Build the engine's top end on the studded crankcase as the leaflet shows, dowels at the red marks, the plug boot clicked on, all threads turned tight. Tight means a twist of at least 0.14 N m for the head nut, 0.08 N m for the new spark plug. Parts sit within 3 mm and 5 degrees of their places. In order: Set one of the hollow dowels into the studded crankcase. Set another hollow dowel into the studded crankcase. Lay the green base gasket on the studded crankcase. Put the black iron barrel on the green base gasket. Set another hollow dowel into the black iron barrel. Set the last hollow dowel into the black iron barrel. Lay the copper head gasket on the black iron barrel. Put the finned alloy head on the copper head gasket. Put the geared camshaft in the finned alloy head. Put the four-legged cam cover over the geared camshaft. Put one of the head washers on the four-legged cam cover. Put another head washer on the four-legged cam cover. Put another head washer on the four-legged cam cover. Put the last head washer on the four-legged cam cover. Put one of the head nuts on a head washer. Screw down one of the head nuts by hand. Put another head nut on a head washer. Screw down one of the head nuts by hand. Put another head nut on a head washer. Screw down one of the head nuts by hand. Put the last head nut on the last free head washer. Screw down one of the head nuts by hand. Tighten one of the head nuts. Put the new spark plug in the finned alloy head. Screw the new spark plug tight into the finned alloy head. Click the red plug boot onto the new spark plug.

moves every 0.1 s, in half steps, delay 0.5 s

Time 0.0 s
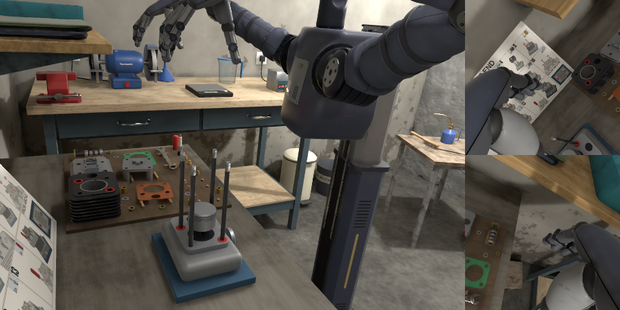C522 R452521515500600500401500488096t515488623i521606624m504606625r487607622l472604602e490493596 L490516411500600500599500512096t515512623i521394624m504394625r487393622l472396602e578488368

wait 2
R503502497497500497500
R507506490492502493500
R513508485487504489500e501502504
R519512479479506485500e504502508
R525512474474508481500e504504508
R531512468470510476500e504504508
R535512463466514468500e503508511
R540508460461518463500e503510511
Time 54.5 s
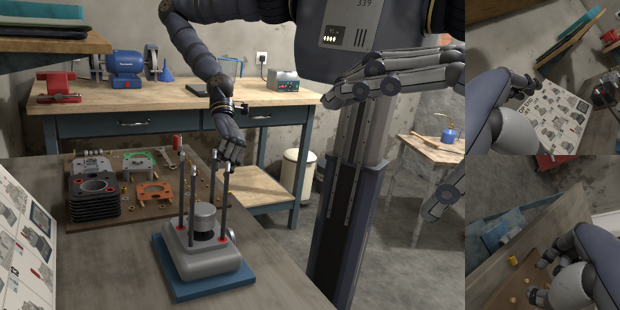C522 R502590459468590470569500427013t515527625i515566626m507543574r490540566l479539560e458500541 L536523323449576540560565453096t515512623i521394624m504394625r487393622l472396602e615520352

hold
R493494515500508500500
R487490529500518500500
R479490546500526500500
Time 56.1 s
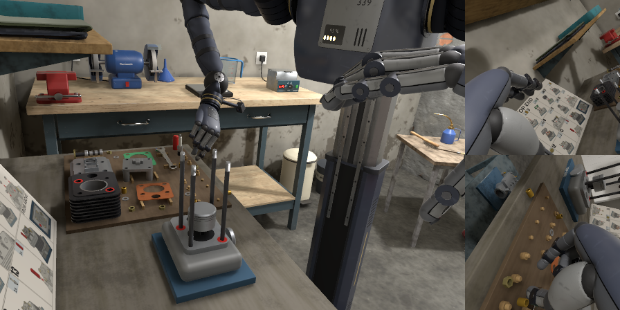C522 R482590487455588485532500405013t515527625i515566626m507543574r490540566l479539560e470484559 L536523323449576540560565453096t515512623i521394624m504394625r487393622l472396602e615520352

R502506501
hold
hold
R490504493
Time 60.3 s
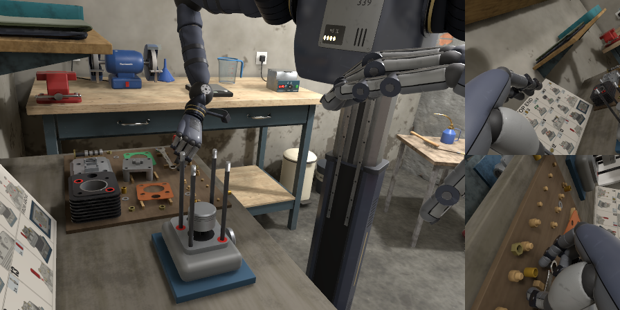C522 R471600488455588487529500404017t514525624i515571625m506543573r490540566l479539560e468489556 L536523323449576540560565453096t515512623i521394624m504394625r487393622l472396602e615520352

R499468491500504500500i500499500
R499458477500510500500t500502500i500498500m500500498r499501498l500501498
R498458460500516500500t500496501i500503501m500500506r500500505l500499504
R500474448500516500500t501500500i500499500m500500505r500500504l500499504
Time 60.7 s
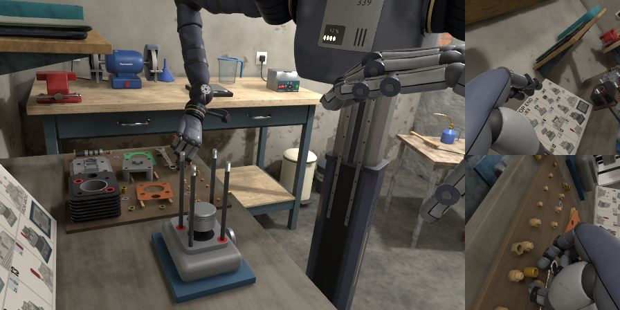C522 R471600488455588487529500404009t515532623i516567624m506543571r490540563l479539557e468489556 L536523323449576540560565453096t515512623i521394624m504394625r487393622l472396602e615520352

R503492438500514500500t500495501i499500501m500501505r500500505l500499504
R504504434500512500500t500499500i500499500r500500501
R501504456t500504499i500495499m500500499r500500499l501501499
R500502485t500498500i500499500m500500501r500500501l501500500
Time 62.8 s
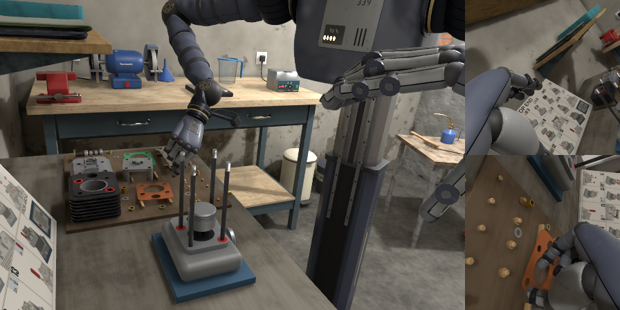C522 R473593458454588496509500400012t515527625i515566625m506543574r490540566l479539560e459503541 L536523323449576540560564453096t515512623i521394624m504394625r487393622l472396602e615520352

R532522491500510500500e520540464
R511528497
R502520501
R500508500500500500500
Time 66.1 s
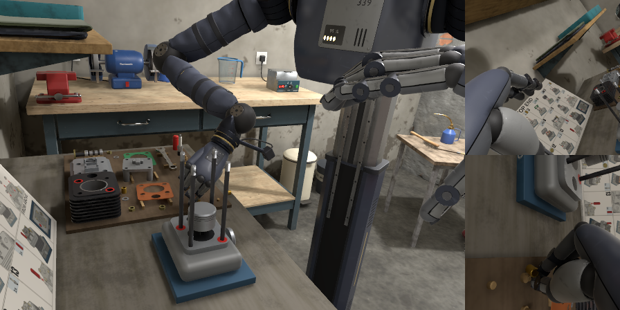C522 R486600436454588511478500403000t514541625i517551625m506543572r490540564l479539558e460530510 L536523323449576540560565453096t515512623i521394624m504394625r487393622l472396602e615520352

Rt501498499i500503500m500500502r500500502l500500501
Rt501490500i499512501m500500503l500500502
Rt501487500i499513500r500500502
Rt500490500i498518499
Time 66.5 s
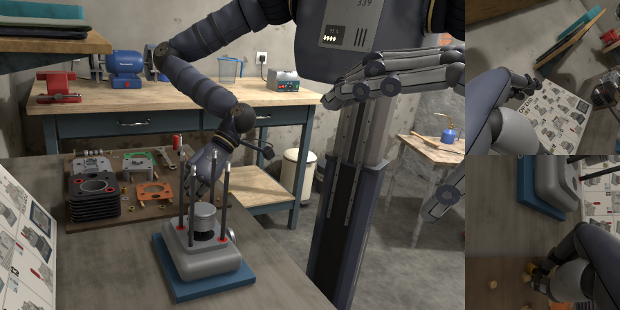C522 R486599436454588511478500403000t514540625i517552626m506543569r490540562l479540556e460530510 L536523323449576540560565453096t515512623i521394624m504394625r487393622l472396602e615520352

Ri498516499
Ri498512499
Rt500498500i499503500
Rt501498500i500497501
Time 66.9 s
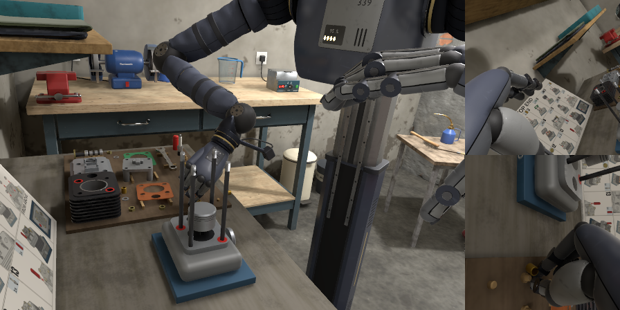C522 R486599436454588511478500403000t515537624i517552626m506543573r491540564l479539558e460530510 L536523323449576540560565453096t515512623i521394624m504394625r487393622l472396602e615520352

Ri501495501
Ri501495500
Rt501503500i501498500
Rt501508499i501494499m500500498r499500498l500500498
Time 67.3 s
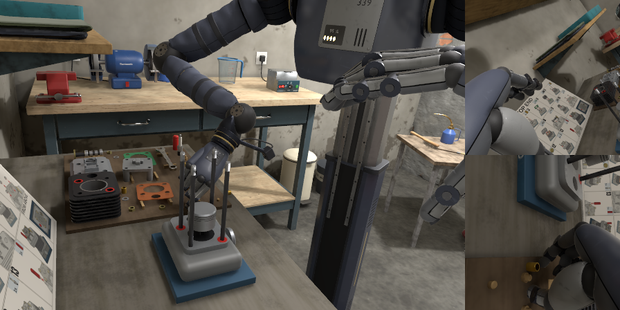C522 R486600436454588511478500403014t514528624i515571624m506543574r491540565l479539559e460530510 L536523323449576540560565453096t515512623i521394624m504394625r487393622l472396602e615520352

R499492502500502500500t501511498i501492498m500500497r500500497
R499478502499504497500i501491498m500500497l501500497
R500466500497510491500t499494501i499502501m500500502r500500502l500500502
R498464499493518481500m500500502r500500502l500500502
R497466503490528472500m500500502e490476520
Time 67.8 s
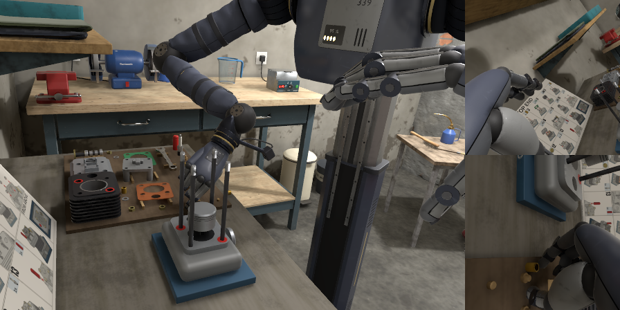C522 R486600435454588511478500403014t515527624i515569625m506543574r491540566l479539559e460530510 L536523323449576540560565453096t515512623i521394624m504394625r487393622l472396602e615520352

R498470506487532467500m500500501r500500501l500500501e490474524
R499482504490522478500
hold
hold
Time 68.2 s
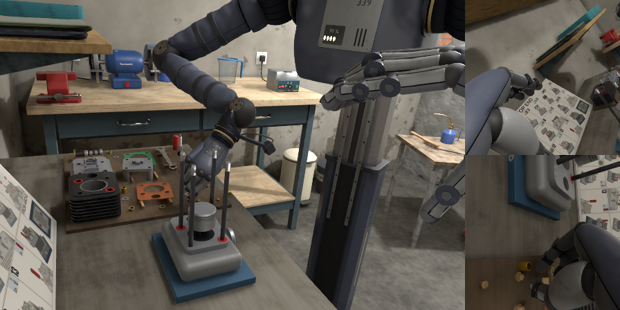C522 R486596436457590511474500403002t516536623i516562624m506543571r490540563l479539557e459529511 L536523323449576540560565453096t515512623i521394624m504394625r487393622l472396602e615520352

hold
R500500500
hold
hold
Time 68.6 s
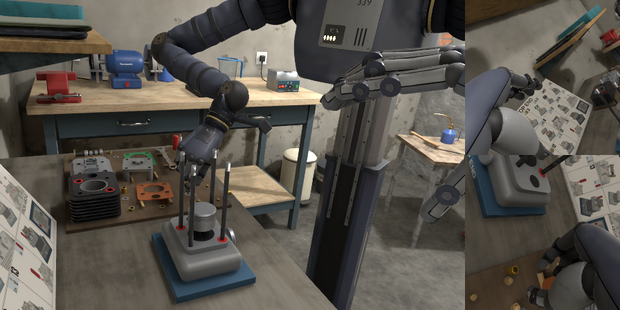C522 R486590436478597510456499410012t515528624i515566626m507543574r490540566l478539560e458524516 L536523323449576540560565453096t515512623i521394624m504394625r487393622l472396602e615520352

hold
R499502502497506495500
R499504502493514487500
R499506504488522479500
R498508506483528474500
R497510510480532471500
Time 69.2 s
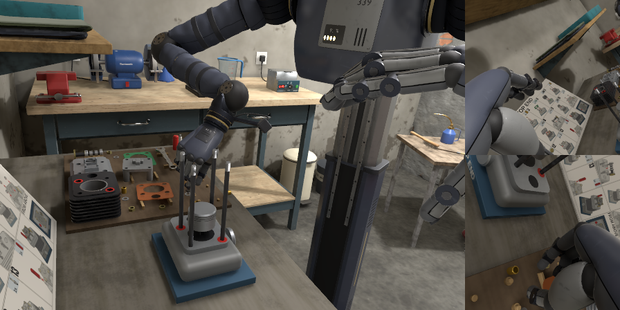C522 R486590436478597510455499411012t515528624i515566626m507543574r490540566l478539560e458524516 L536523323449576540560565453096t515512623i521394624m504394625r487393622l472396602e615520352

R499510510476534469500
R501508509475532473500
R501506509477530478500
R501506509484522484500
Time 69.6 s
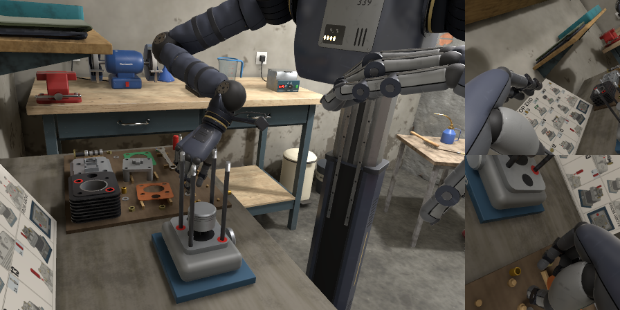C522 R487591437488599506447499415012t515528624i515566626m507543574r490540566l478539560e458524518 L536523323449576540560565453096t515512623i521394624m504394625r487393622l472396602e615520352

R500504506488514490500
hold
R500500500
R500500500500500500500
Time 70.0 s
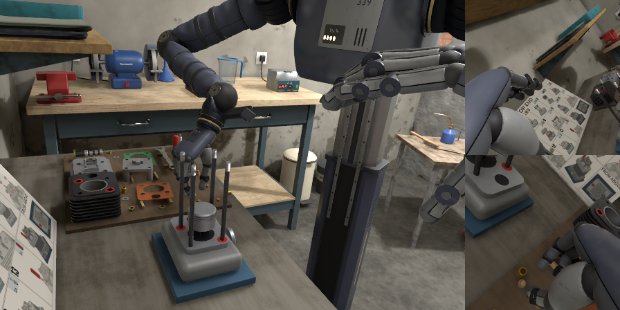C522 R487593438507599492430500429012t515528624i515566626m507543574r490540566l478539560e460523527 L536523323449576540560565453096t515512623i521394624m504394625r487393622l472396602e615520352

hold
R501500498
R504496489507506504500
R509494478513512511500e498534445
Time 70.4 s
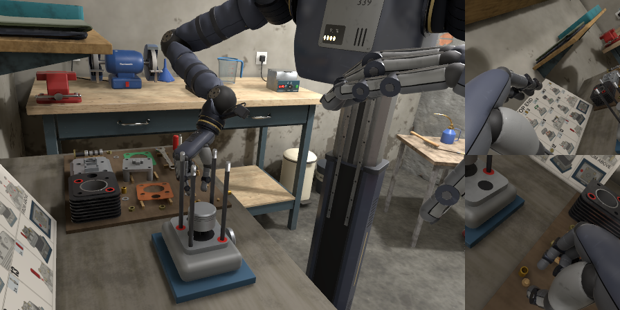C522 R488594439516597480420500440012t515528624i515566626m507543574r490540566l478539560e462523531 L536523323449576540560565453096t515512623i521394624m504394625r487393622l472396602e615520352

R518496470521516515500
R522502471524518516500
R521506479523516513500
R516506490518514510500
R509504499511508505500
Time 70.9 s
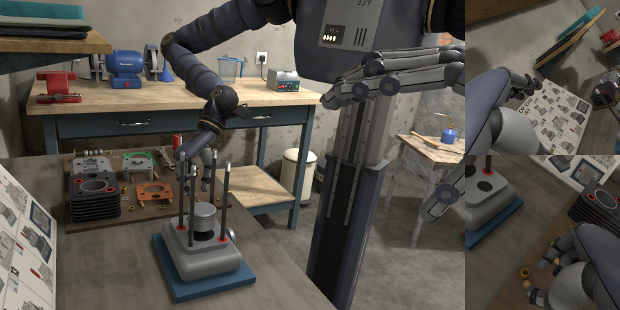C522 R488593437513598482418500443012t515528624i515566626m507543574r490540566l478539560e462524529 L536523323449576540560564453096t515512623i521394624m504394625r487393622l472396602e615520352

hold
hold
hold
R496506501
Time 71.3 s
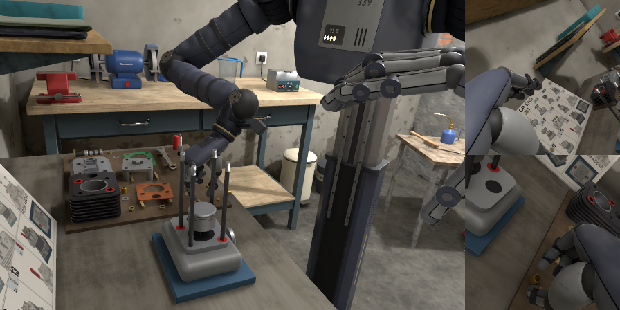C522 R492594432502600497412500453012t515528624i515566626m507543574r490540566l478539560e464535513 L536523323449576540560565453096t515512623i521394624m504394625r487393622l472396602e615520352

R489514503
R486520506
R486520506
R488516505
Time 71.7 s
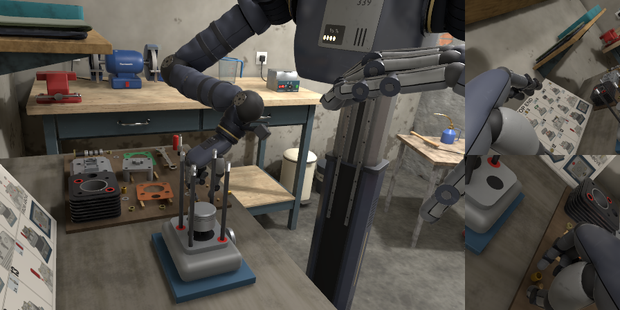C522 R492594433500600500411500455012t515528624i515566626m507543574r490540566l478539560e466538509 L536523323449576540560564453096t515512623i521394624m504394625r487393622l472396602e615520352

R492514504
R497508501
hold
R499502502t500505500i500496500
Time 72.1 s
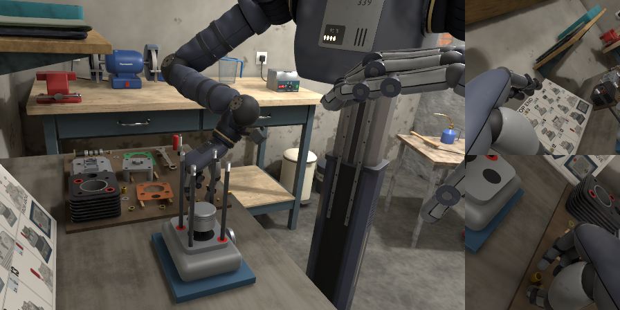C522 R490597433500600500411500455012t515528624i515566626m507543574r490540566l478539560e466538510 L536523323449576540560565453096t515512623i521394624m504394625r487393622l472396602e615520352

Ri500495500
Rt500505500i500495500
Rt500505500i501494500
Rt500499500i501493500
Ri501493500
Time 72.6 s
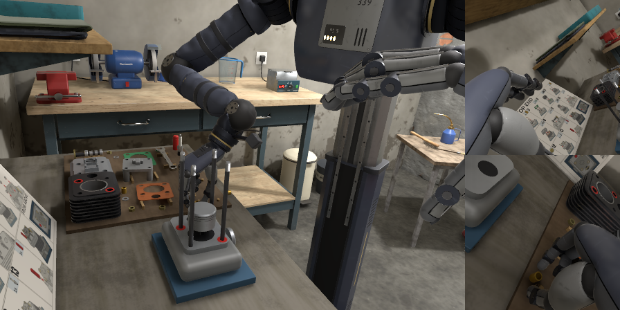C522 R488599434500600500411500455012t515528624i515566625m507543574r490540566l478539560e466537512 L536523323449576540560565453096t515512623i521394624m504394625r487393622l472396602e615520352

Ri501492499
Ri501491499
R502504501t500506499i501494498
Rt501510498i502492497m500500498r500500498l501500498
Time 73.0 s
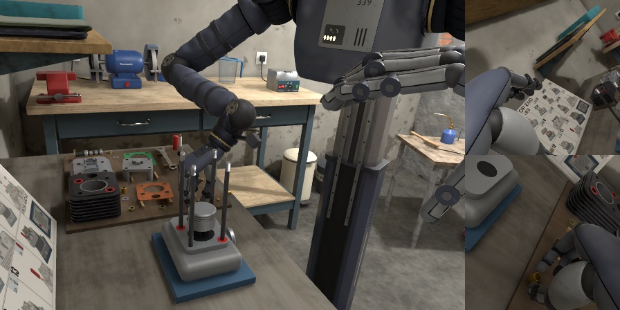C522 R488599434500600500411500455006t515532625i515562626m507543574r490540566l478539560e466537512 L536523323449576540560565453096t515512623i521394624m504394625r487393622l472396602e615520352

Rt501513497i502491496m500500497r500500497
Rm500500497l501500497
Ri501490497m500500497r500500497
Rm500500497r500500497l501500497
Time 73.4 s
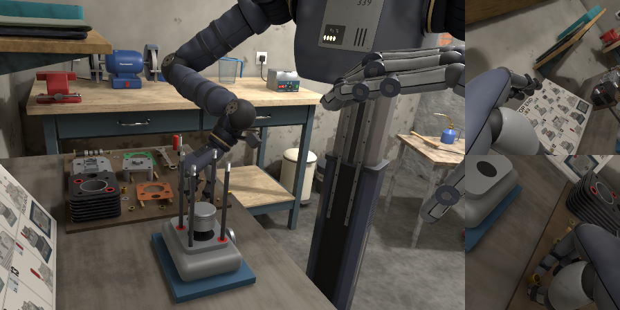C522 R488599434500600500411500455004t515530625i516555626m507543574r490540566l478539560e466537512 L536523323449576540560565453096t515512623i521394624m504394625r487393622l472396602e615520352

Rm500500497r500500497
R499500502
R498484499500498500500m500500497r500500497l500500498
R497464495500496500500t501510497i501492497m500500497l500500498
